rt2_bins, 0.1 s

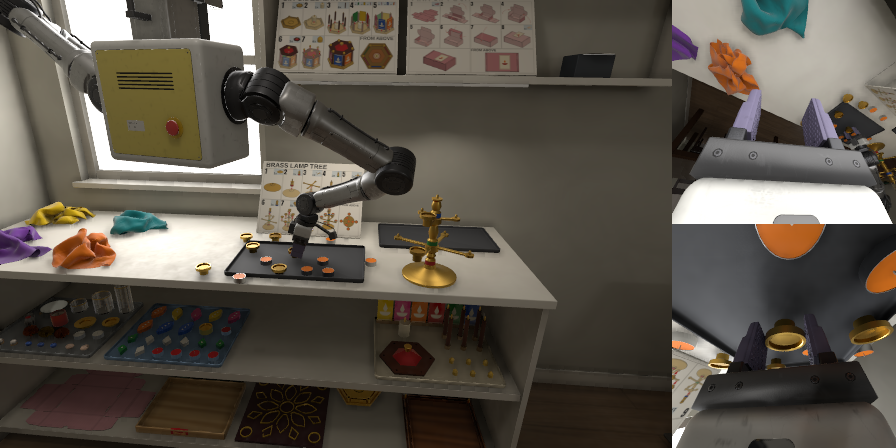R 266 -200 41, -6 25 -97, -97 -26 -1, 47. L 290 460 382, 0 0 -100, 60 -80 0, 52. Base. Camera -802 -692 570, 89 30 -35, 32 -95 1

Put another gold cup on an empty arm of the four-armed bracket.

0 123 111 138 128 128 128 143 128 128 128 128 128 128 113 128 128 128
